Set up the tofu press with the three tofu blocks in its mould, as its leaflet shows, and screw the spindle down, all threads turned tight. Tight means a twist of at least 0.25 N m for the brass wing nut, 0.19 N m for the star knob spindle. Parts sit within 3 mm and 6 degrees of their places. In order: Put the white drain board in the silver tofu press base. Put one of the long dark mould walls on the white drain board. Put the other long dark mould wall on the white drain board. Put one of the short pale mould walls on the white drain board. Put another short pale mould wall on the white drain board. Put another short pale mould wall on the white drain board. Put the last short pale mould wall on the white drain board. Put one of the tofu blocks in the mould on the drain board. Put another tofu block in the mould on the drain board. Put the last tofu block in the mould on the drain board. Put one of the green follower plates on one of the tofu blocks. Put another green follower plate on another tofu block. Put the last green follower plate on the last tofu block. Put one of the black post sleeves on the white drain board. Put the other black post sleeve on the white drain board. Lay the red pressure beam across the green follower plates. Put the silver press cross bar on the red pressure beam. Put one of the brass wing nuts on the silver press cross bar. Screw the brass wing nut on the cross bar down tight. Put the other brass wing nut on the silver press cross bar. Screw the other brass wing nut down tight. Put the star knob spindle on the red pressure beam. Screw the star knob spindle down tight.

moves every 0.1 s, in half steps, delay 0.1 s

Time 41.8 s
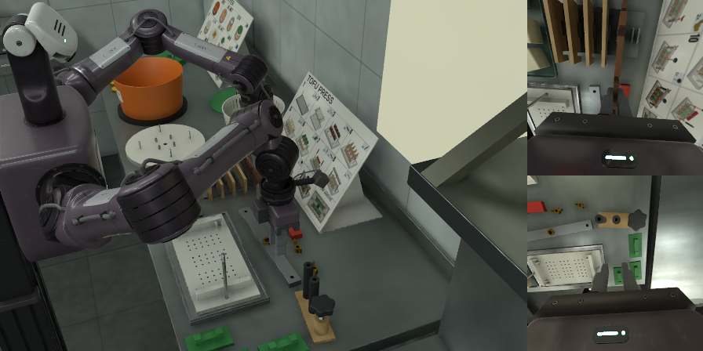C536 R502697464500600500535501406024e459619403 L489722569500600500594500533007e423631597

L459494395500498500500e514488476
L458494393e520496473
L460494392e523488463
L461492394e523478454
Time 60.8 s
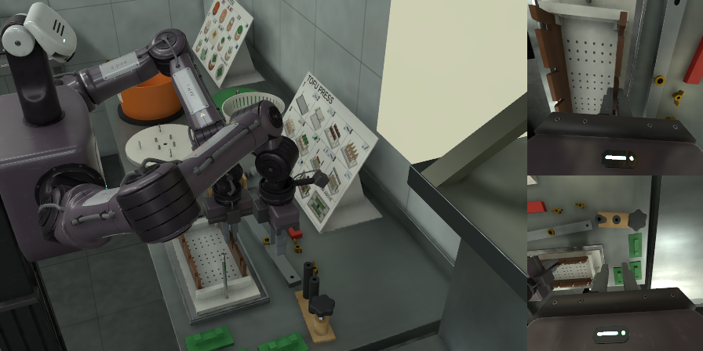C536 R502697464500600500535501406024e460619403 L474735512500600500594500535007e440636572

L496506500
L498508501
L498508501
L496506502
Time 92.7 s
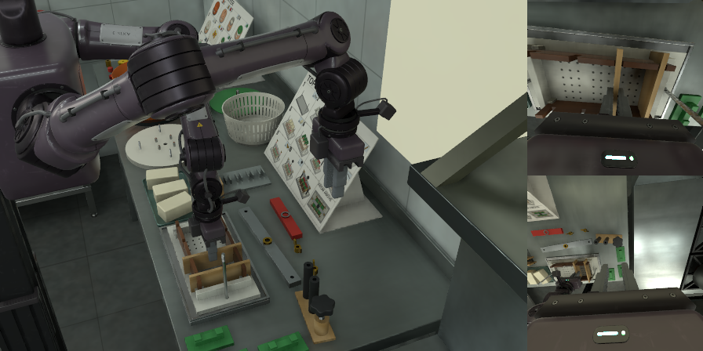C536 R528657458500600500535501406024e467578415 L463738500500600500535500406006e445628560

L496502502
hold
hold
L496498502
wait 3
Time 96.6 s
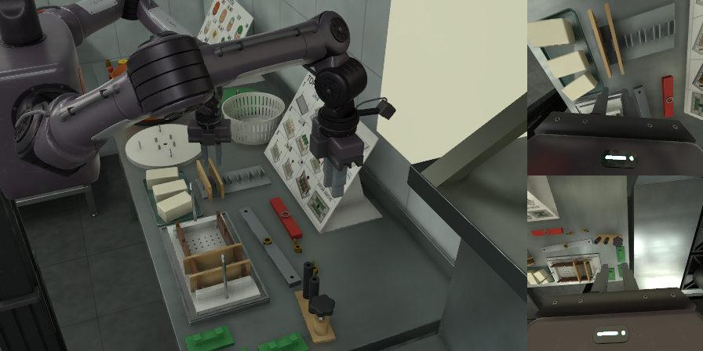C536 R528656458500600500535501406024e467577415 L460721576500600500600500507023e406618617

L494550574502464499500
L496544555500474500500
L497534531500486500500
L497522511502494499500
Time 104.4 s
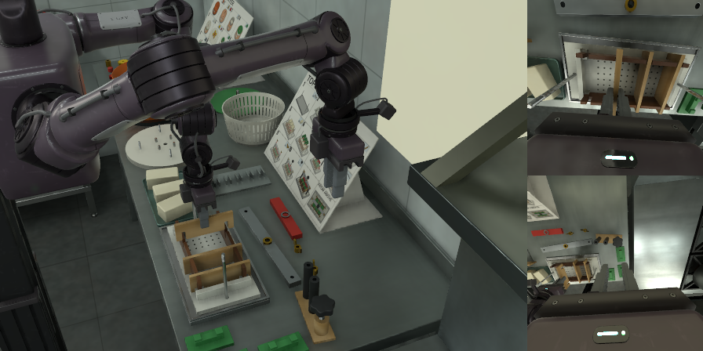C536 R528657458500600500535501406024e467577415 L458725515500600500535500406006e441620578

L496510502
L496510502
L496510502
L498508501
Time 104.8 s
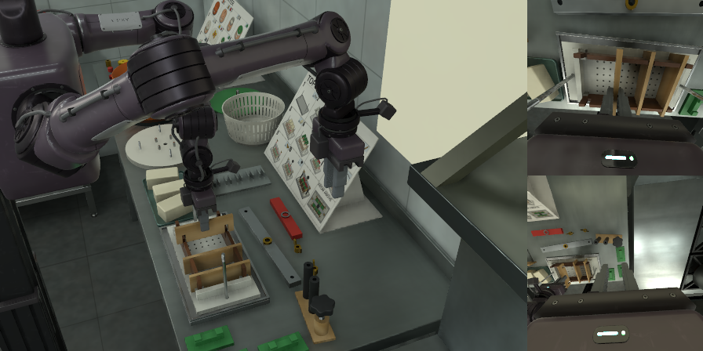C536 R528657458500600500535501406024e467577415 L458727515500600500535500406006e441621577

L498508501
L498510501
L496510500
L496508500
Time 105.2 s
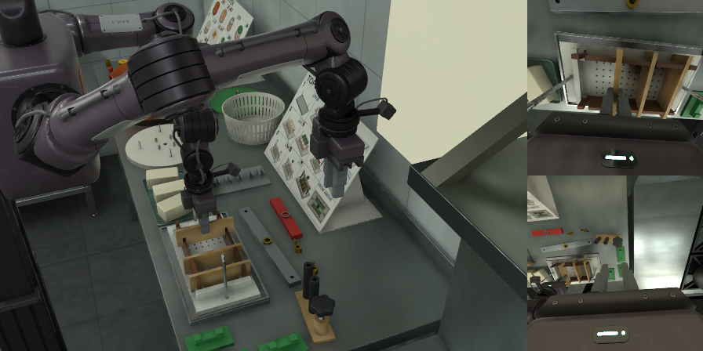C536 R528657458500600500535501406024e467577415 L458730515500600500535500406006e441623577

L498508501
L498508501
L496508502
L496510502
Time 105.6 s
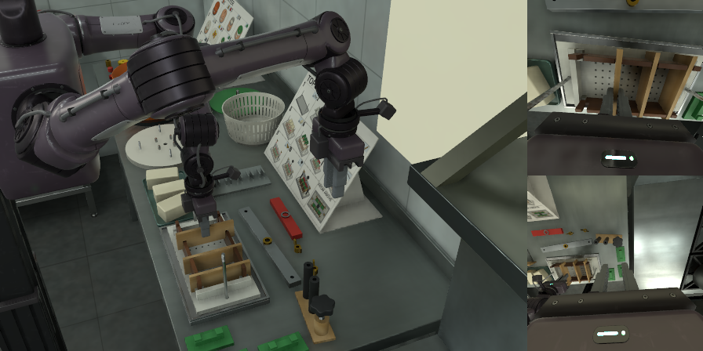C536 R528657458500600500535501406024e467577415 L458732515500600500535500406006e441624576

L496510502
L498508501
L498508501
L498510501
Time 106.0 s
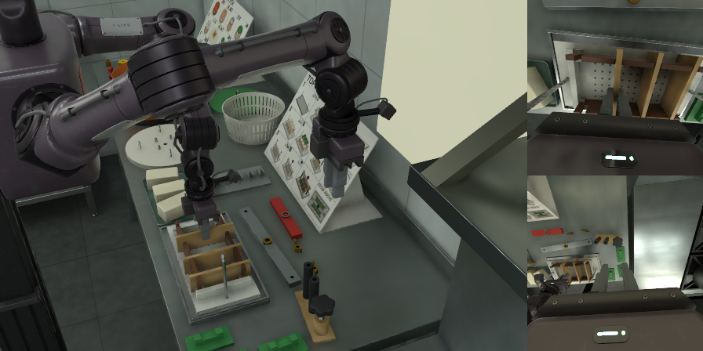C536 R528657458500600500535501406024e467577415 L458734515500600500535500406006e441626576

L498510501e502502492
L496508502
L496508502
L496510500
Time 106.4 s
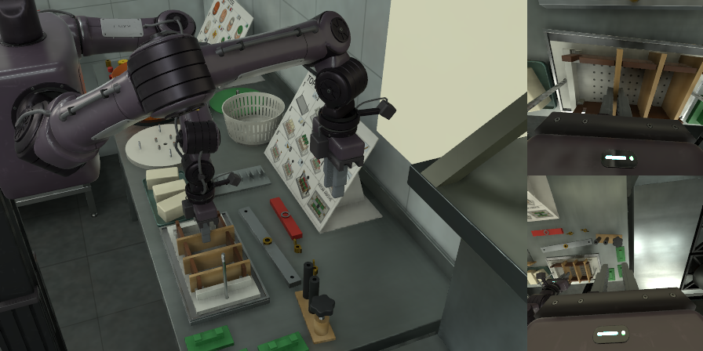C536 R528657458500600500535501406024e467577415 L458737515500600500535500406006e442626575

L498506501
L498502501
hold
hold
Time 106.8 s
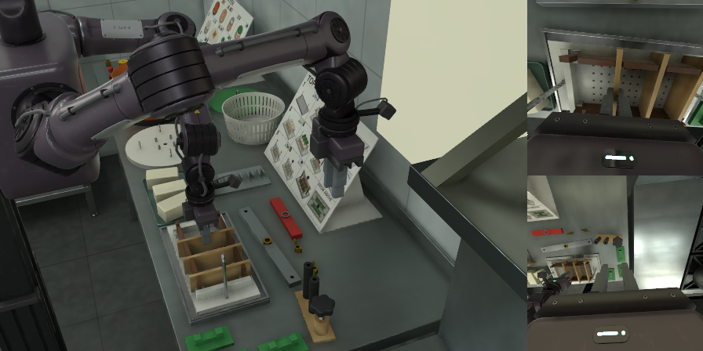C536 R528657458500600500535501406024e467577415 L458738515500600500535500406006e442627575

L496500500500500500513
hold
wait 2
L498500501
hold
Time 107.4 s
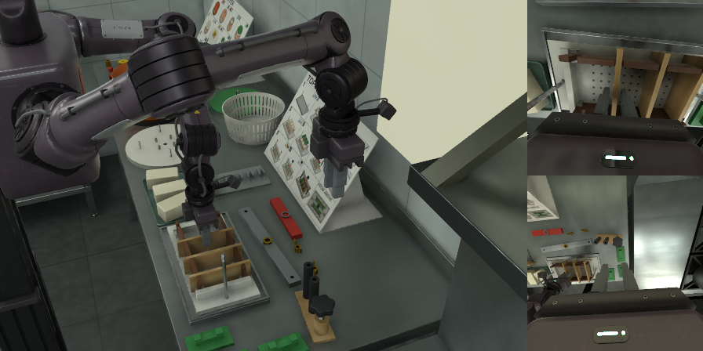C536 R528657458500600500535501406024e467577415 L458738515500600500535500406019e442627575

hold
hold
L498482501
L498464501
L497450504
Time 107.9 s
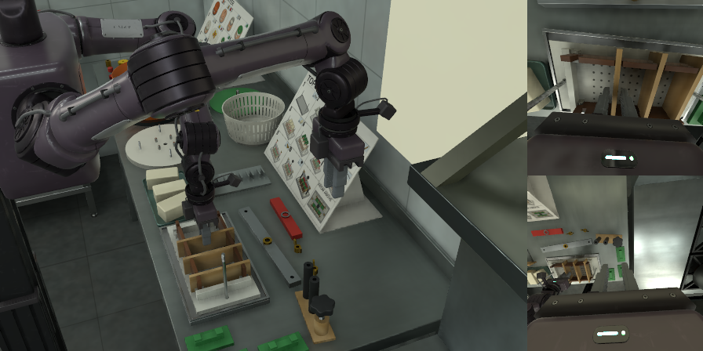C536 R528657458500600500535501406024e467577415 L458734515500600500535500406019e442625576

L499444510500498500504
L507450526500488500500
L516462546500476500500
L523478572500464500500
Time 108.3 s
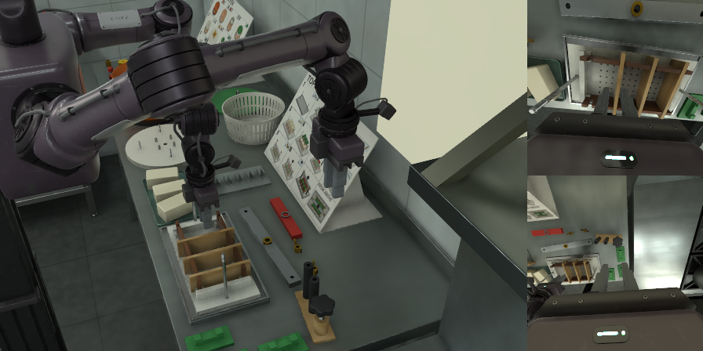C536 R528657458500600501535501406024e467577415 L460724521501600500544500410023e439619582

L524492590500454500500
Re502502508 L509500600500448500500e458496566
L492506602500446500500e450498568
L478508603500444500500e443506572
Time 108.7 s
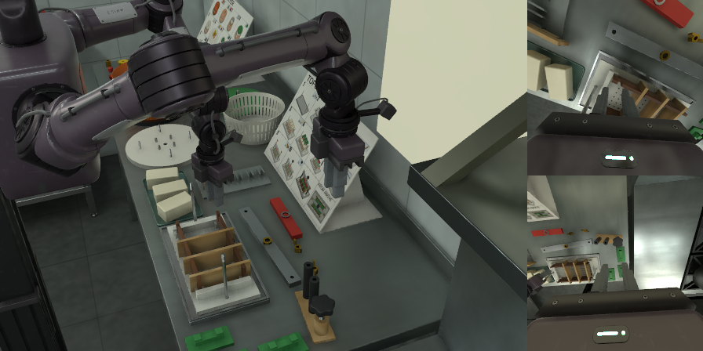C536 R528657458500600500535501406024e467577415 L463724542500600500574500433023e430618597

L469510603500442500500e435506569
L465512603500442500500
L467512602500442500500
L468512604501442502500
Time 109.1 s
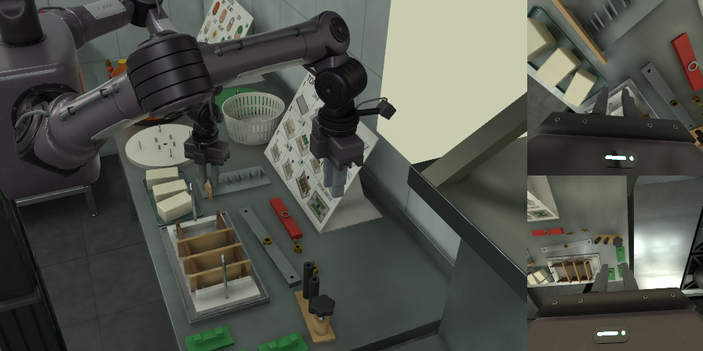C536 R528656458500600500535501406024e467577415 L457726565500600500596499472023e413619612

L468510604501444502500
L469510601500444500500e430504534
L468512597500446500500e437498527
L474516582500454500500
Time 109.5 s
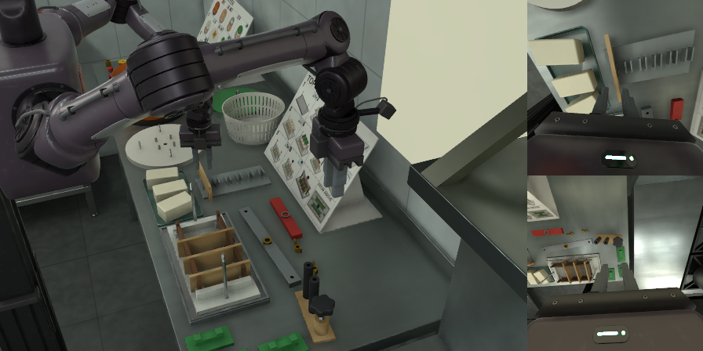C536 R528657458500600500535501406024e466578415 L450729588500600500599500515023e396620621

L482518562502464499500
L488518536502478499500
L494518515500492500500
hold
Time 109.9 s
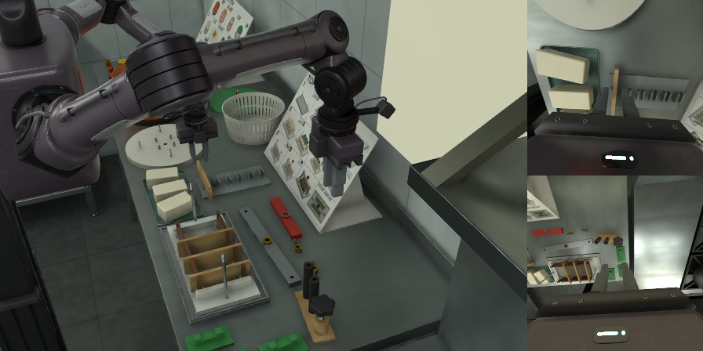C536 R528656458500600500535500406024e466578415 L448733597500600500594500533023e391622622

hold
hold
hold
hold
L497500499
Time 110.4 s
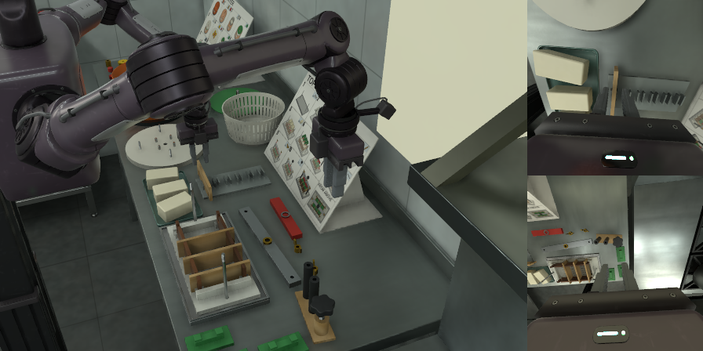C536 R528656458500600500535500406024e466578415 L448734597500600500594500533023e391622622

L498500496
hold
L498500496
hold
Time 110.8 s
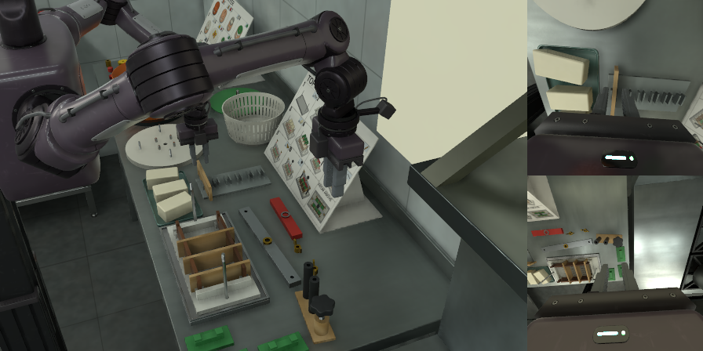C536 R528656458500600500535500406024e466578415 L448734597500600500594500533023e392622622

hold
hold
L497508499
L499518498
L498526496
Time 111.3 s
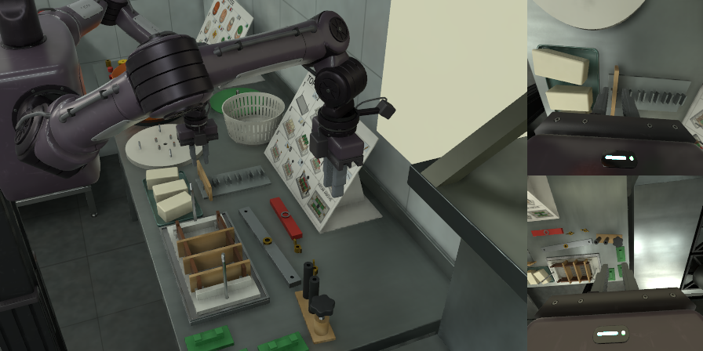C536 R528656458500600500535500406024e466578415 L447735596500600500594500533023e392623622

L499530498
L497526499
L497518499
L497510499
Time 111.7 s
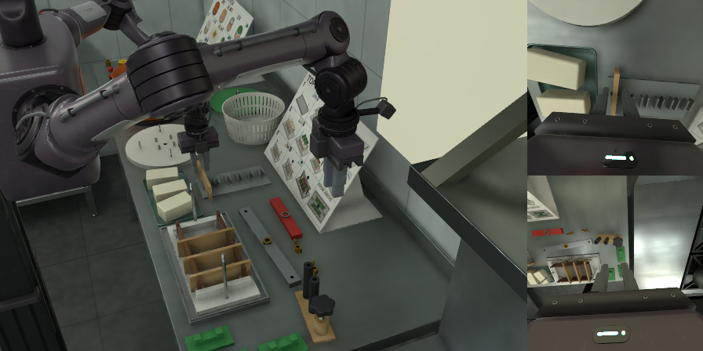C536 R528656458500600500535500406024e466578415 L448741596500600500594500533023e394626621

hold
hold
L499498498500500500476
hold
hold
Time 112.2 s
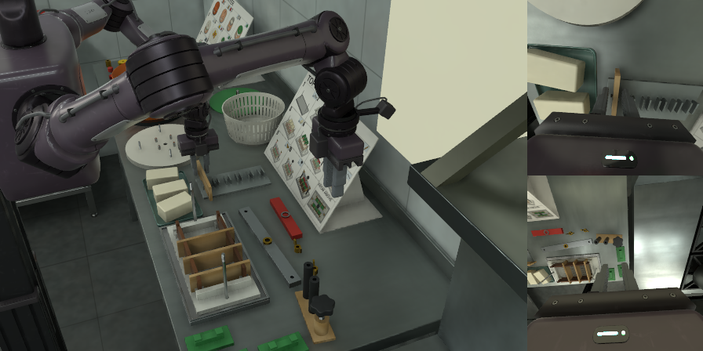C536 R528656458500600500535500406024e466578415 L448742596500600500594500533023e395626621

hold
hold
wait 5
L497496499
hold
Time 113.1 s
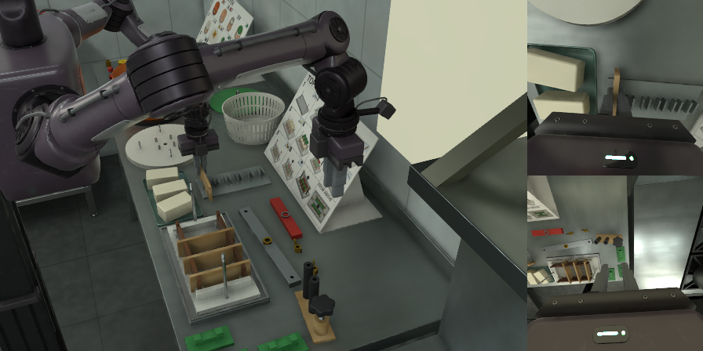C536 R528656458500600500535500406024e466578415 L448742596500600500594500533006e394626621

hold
hold
L498482501
L499464498
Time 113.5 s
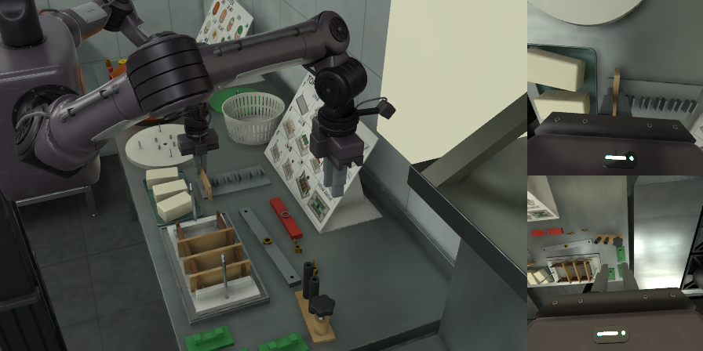C536 R528656458500600500535500406024e466578415 L448741596500600500594500533006e394625621

L502450492500504500500
L511444483500512500500e508476498
L529448461500530500500e535474490
L544460439500546500500e564478479
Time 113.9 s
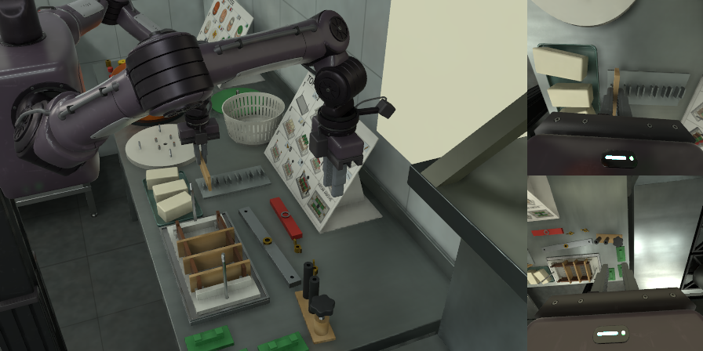C536 R528656459500600500535500406024e467577415 L451729592500600499598500522006e395620621

L557466426500558500500
L566468416500564500500
L565472415502566499500
L564472413499568498500
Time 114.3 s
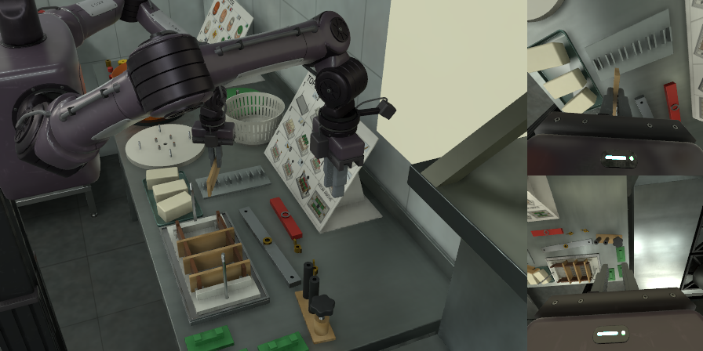C536 R528657458500600500535500406024e467577415 L465723574500600500597500474006e413617613

L556474410500568500500e578482439
L543478408499568498500e574482430
L516486407499564498500
L484494408500560500500
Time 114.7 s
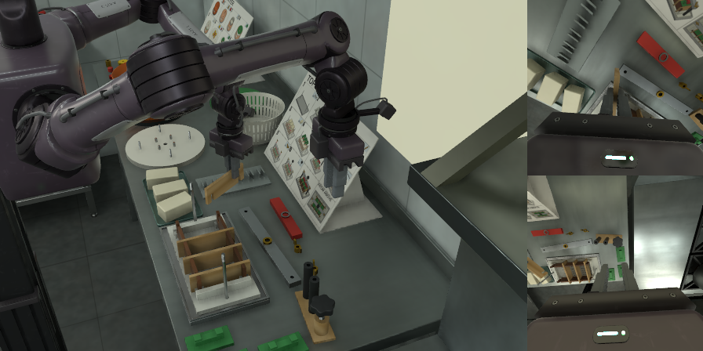C536 R528657458500600500535501406024e466578415 L474719554500600500571500429006e428613599

L457496412499554498500
L440500419499548498500
L444504435500536500500
L459510454500524500500
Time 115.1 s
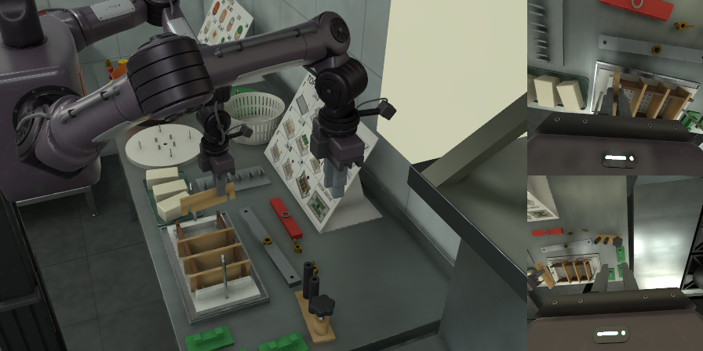C536 R528656458500600500535501406024e466578415 L464719536500600500541500409006e433613592

L478514476498514501500
L489518492
L496516502
L496512502
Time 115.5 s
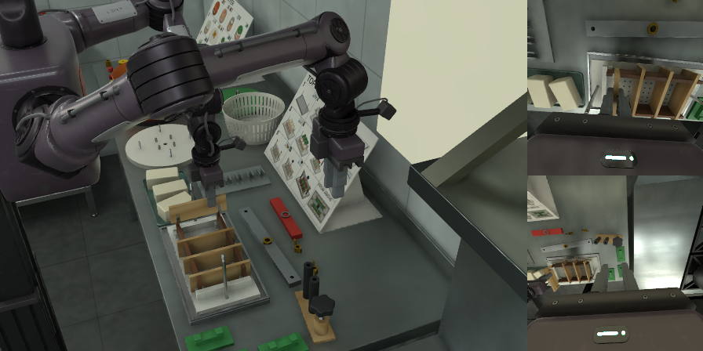C536 R528657458500600500535501406024e466578415 L461723532500600499535500406006e434615591

hold
hold
hold
hold
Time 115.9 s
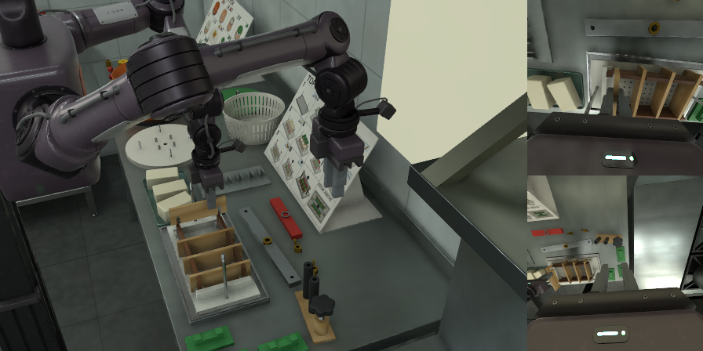C536 R528656458500600500535501406024e466578415 L461723532500600500535500406006e435616590

hold
hold
L497500504
hold
hold
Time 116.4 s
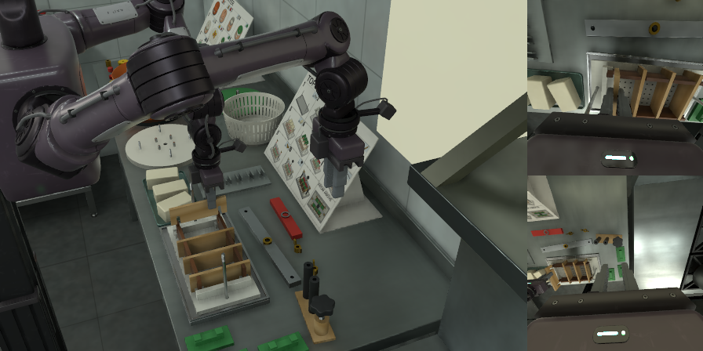C536 R528657458500600500535501406024e466578415 L461724533500600500535500406006e434616591

L496498502
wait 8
L496500502500502500500
L495502503
L496506500
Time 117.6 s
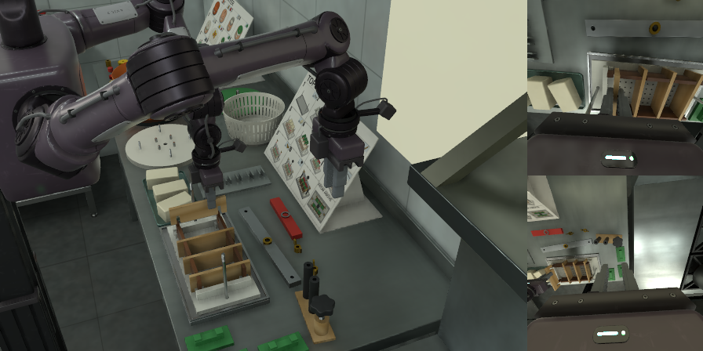C536 R528657458500600500535501406024e466578415 L461724533500600500534500406006e434616591

L496510500
L498510501
L498510501e505498493
L496510500e506500490
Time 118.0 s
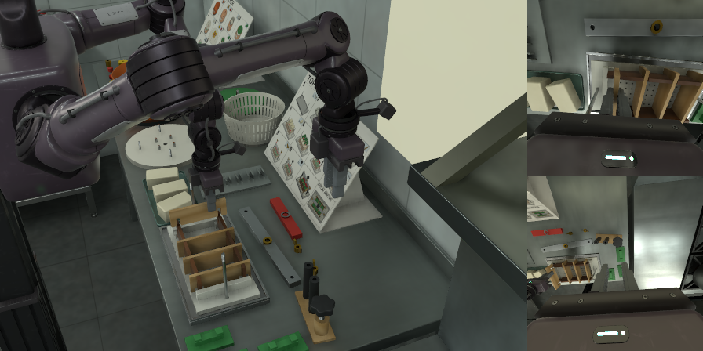C536 R528656458500600500535501406024e466577415 L461726533500600500534500406006e435617590

L496510500e503508496
L496510502
L499508503
L498508501
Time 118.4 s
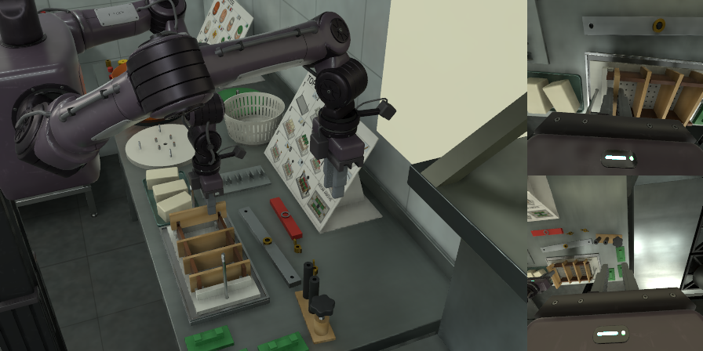C536 R528657458500600500535501406024e467577415 L461729533500600500534500406006e435618589

L497508499
L497510499
L496510502
L496508502
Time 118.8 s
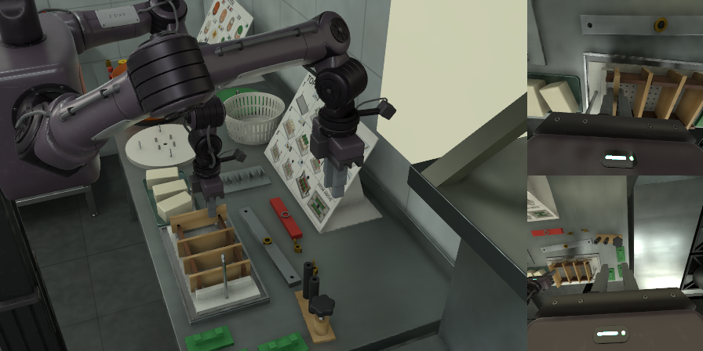C536 R528657458500600500535501406024e467577415 L461731533500600500534500406006e436620589

L496508502
L498510501
L498510501
L496510502
